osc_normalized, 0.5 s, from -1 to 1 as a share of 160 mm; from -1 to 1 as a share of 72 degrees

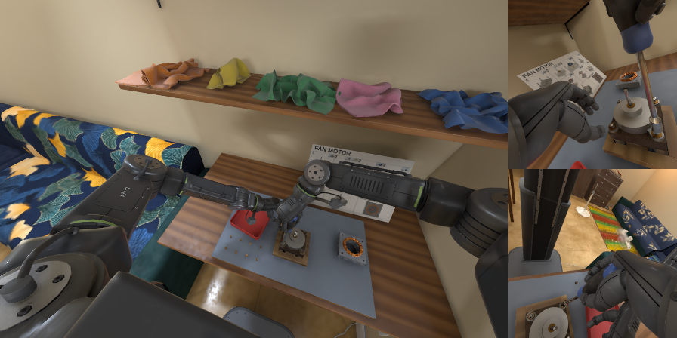R 397 3 247, -3 -12 -99, -71 70 -6, 19, tips 12 22 104, 20 52 105, 5 56 105, -8 36 46, -18 35 43. L 480 37 137, -3 -45 -89, -64 70 -33, 26, tips 12 -20 104, 20 -59 106, 5 -58 105, -8 -34 55, -18 -33 50. Base. Camera 131 29 752, 66 23 -71, 33 -94 0

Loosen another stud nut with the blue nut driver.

[-0.005, 0.025, 0.013, -0.002, 0.000, -0.540, 0.90, -0.007, -0.007, 0.003, 0.000, 0.000, 0.000, 0.000, 0.000, 0.000, 0.000, 0.000, 0.000, 0.000, 0.000, 0.000, 0.000, 0.000, 0.000, 0.000, 0.000, 0.000, 0.36, 0.000, 0.000, 0.000, 0.000, 0.000, 0.000, 0.000, 0.000, 0.000, 0.000, 0.000, 0.000, 0.000, 0.000, 0.000, 0.000, 0.000, 0.000]
